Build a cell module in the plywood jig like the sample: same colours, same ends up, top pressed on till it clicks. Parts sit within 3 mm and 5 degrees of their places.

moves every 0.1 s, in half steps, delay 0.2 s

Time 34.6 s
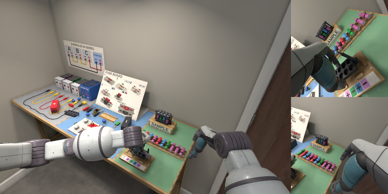C531 R562644381468592522538492592056t522506653i522610654m509554593e575623233 L498680407473595518447501415027t522475653i523412655m509444578e385652371

L498508497
L493514497499498498500
L493516497
L496512498
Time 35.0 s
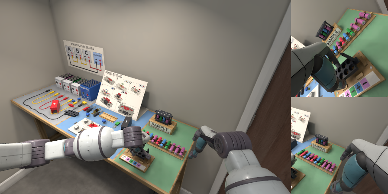C531 R562644381468592522538492592056t522506653i522610654m509554593e575623233 L497680407473595518448501415027t522475653i523412655m509444578e385652371

L499508498502500499500
L499506498
hold
hold
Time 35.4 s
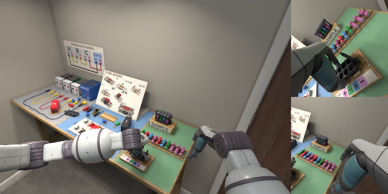C531 R562644381468592522538492592056t522506653i522610654m509554593e575623233 L497683407474595518448502414027t522475653i523412655m509444578e383653370

hold
L498500501
L498500504
L499504503
L500506500
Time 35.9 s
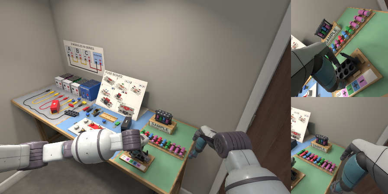C531 R562644381468592522538492592056t522506653i522610654m509554593e575623233 L496683407474595518448502414027t522475653i523412655m509444578e383653370

L499510498
L500508500
L500508500
L500508500
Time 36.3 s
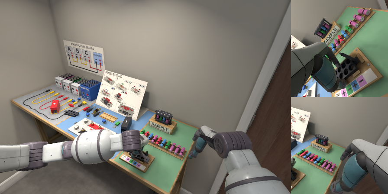C531 R562644381468592522538492592056t522506653i522610654m509554593e575623233 L496685407474595518448502414027t522475653i523412655m509444578e383653370

L500500500
hold
hold
hold
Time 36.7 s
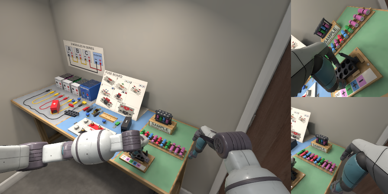C531 R562644381468592522538492592056t522506653i522610654m509554593e575623233 L496685407474595517449502414027t522475653i523412655m509444578e383654369

hold
Lt501482497
hold
L500498500
L500494500
L500494500502500503500
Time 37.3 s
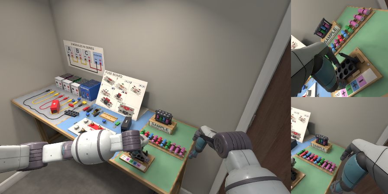C531 R562644381468592522538492592056t522506653i522610654m509554593e575623233 L496684407474595517448502414027t522475653i523412655m509444578e383654369

L501496502506500506500
L501498502506500506500
hold
L500502500
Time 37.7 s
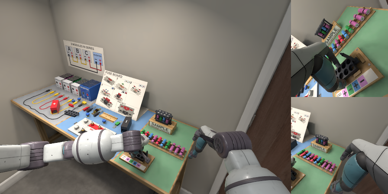C531 R562644381468592522538492592056t522506653i522610654m509554593e575623233 L496684407471594520448503414027t521475653i523412655m509444578e384653370

L500506500
L500508500
L500510500
L500512500
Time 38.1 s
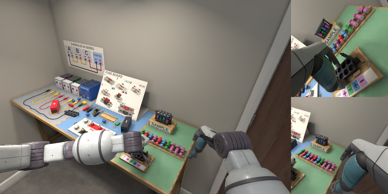C531 R562644381468592522538492592056t522506653i522610654m509554593e575623233 L496684407471593520448503414027t521475653i523412655m509444578e384653370

L500500500
hold
hold
hold
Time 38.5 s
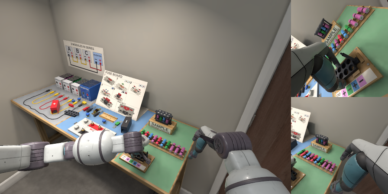C531 R562644381468592522538492592056t522506653i522610654m509554593e575623233 L496684407471593520449502414027t521475653i523412655m509444578e385653370

hold
hold
R500500500
L500496500
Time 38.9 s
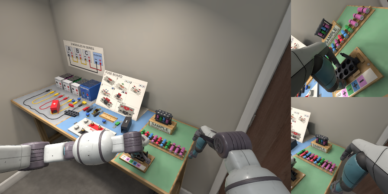C531 R562644381468592522538492592056t522506653i522610654m509554593e575623233 L496684407471593520448503414027t521475653i523412655m509444578e385653370

L500492500
L500492500498500497500
L500498500494500494500
L500502500494500494500
